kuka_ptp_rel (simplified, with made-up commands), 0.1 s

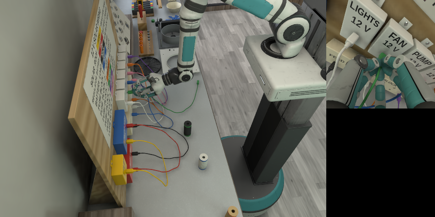R joints 8 56 121 -9 -66 108, 668 -51 247, 94 1 -35, -10 -95 -29, 5, tips 0 -10 145, 10 -3 145, 6 9 145, -7 8 145, -10 -3 146. Torso joints 922. Base. Camera 562 768 1059, -1 -65 -76, -100 8 -5

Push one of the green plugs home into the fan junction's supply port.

PTP_REL {A1 -0.07, A2 0.09, A3 -0.40, A4 0.05, A5 0.31, A6 0.04}
GRIP(0.0)
